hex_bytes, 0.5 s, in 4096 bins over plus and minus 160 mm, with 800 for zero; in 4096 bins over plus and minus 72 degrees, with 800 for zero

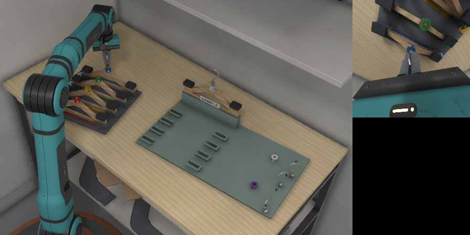R -264 1227 1610, 0 100 0, -98 0 -22, 3. Camera 1376, 2 69 72, 100 -3 0

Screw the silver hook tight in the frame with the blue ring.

8037F9803806804E4FFFF
